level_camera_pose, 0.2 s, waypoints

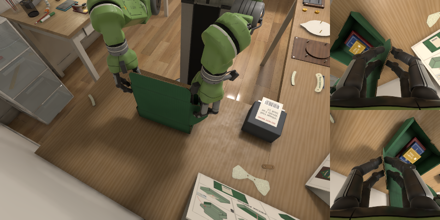R -151 478 399, 3 100 -9, 96 -1 27, 0, tips 18 -10 147, 18 5 146, -18 9 146, -18 -5 146. L 84 476 291, -10 99 -4, 38 0 -93, 8, tips 18 16 148, 18 -8 146, -18 -16 147, -18 7 147. Base. Camera 1463, -5 85 52, 100 6 0
R462619350503600491596499527000t500500500i500500500m500500500r500500500 L521619323490599496538500407008t500500500i500500500m500500500r500500500 B500500500

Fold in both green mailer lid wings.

R464619350501600490600499502000t500526485i500469477m500467479r500531478 L520619325492599494561500421000t500493497i500505498m500508497r500495498
